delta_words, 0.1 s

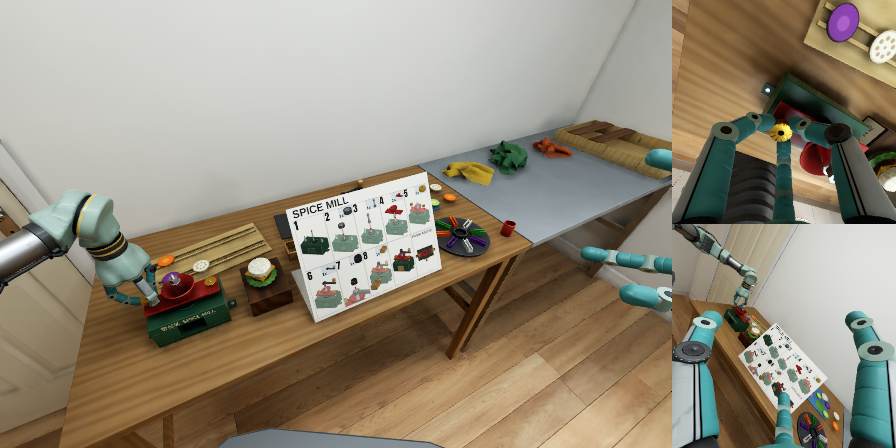R 314 205 229, -86 7 50, 50 -10 86, 142, tips 0 -82 147, 71 41 147, -71 41 147. L -430 540 399, 3 100 2, 6 -2 100, 21, tips 0 15 147, 17 -10 146, -18 -10 146. Base. Camera 668, 0 63 77, 100 0 0

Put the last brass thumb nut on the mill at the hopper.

R right 0 L down 6 close 15t499494497i493503497m509507496 B500500500
